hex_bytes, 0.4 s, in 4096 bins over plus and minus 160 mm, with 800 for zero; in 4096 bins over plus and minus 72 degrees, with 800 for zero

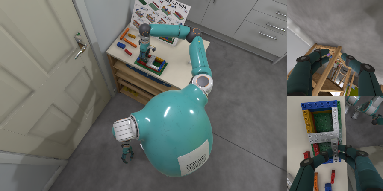R 32 979 731, 4 100 -9, -53 -5 -85, 9, tips 0 -13 144, 12 13 146, -12 13 146. L -106 1594 73, 5 66 -75, 79 43 44, 30, tips 0 24 146, 12 -23 147, -12 -23 147. Base. Camera 1828, 2 91 40, 100 -2 0

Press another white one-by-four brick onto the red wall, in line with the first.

78288F8657FA7FE7D2FFF800800800800800800800800800800800800800800800C30800800800800800800800800800800800800
